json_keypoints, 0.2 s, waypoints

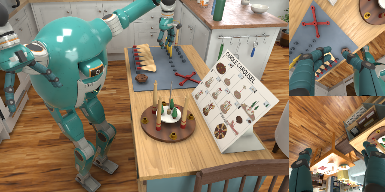R 334 -387 339, 34 0 -94, 0 100 0, 126, tips 0 -75 146, 12 74 147, -12 74 147. L 365 318 258, -2 4 -100, -12 -99 -4, 28, tips 0 23 145, 12 -22 147, -12 -22 146. Base. Camera 901 -633 728, -46 66 -60, 82 58 1
{"right": {"points": [292.4, -387.1, 451.6, 334.0, -459.8, 338.7, 333.4, -313.7, 339.0], "thumb": [0.0, -74.9, 145.6], "index": [11.5, 73.7, 146.7], "middle": [-11.5, 73.6, 146.7]}, "left": {"points": [366.9, 313.8, 377.4, 361.7, 294.8, 256.7, 367.5, 342.0, 258.4], "thumb": [0.0, 22.8, 145.5], "index": [11.5, -21.8, 146.6], "middle": [-11.5, -21.8, 146.1]}, "base": [0.0, 0.0, 0.000]}

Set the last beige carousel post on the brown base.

{"right": {"points": [292.6, -386.9, 451.5, 334.0, -459.8, 338.8, 333.5, -313.7, 338.9], "index": [11.5, 73.6, 146.8]}, "left": {"points": [345.0, 373.7, 377.5, 340.6, 354.6, 256.7, 344.7, 401.8, 258.4], "thumb": [0.0, 23.4, 144.8], "index": [11.5, -22.3, 146.4], "middle": [-11.5, -22.4, 146.0]}, "base": [-0.1, 0.0, 0.000]}
